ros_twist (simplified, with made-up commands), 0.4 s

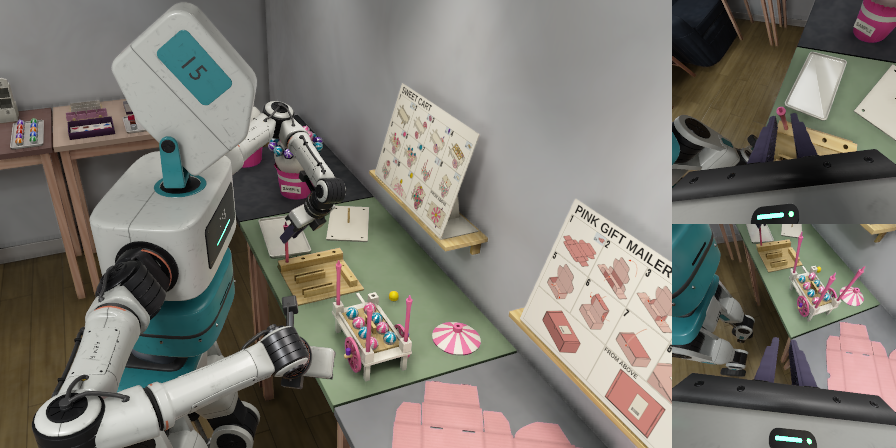R 346 -200 212, 3 65 -76, 100 -4 0, 20. L 211 399 124, -49 38 -79, 60 80 0, 26. Base. Camera 481 -1050 1054, -8 85 -52, 99 10 1

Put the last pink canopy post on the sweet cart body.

right_twist: {linear: {x: 0.000, y: 0.000, z: 0.000}, angular: {x: 0.00, y: 0.00, z: 0.00}}
right_gripper: {position: 0.020}
left_twist: {linear: {x: -0.016, y: 0.012, z: -0.025}, angular: {x: 0.00, y: 0.00, z: 0.00}}
left_gripper: {position: 0.026}
cmd_vel: {linear: {x: 0.000, y: 0.000}, angular: {z: 0.000}}
